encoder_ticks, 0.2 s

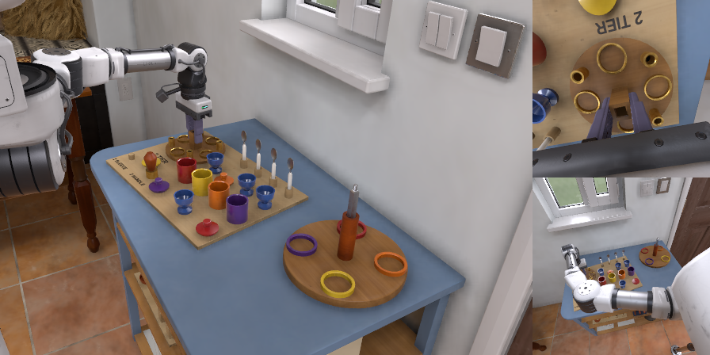R joints -66 89 98 63 -93 -83 6, 774 368 56, 0 -1 -100, 5 100 -1, 24. Torso joints 613. Base. Camera 96 -630 644, 59 62 -51, 73 -68 3
1299,3062,3159,2763,990,1105,2120,24,613,0,0,2048

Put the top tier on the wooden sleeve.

1287,3095,3128,2794,980,1069,2112,13,613,0,0,2048
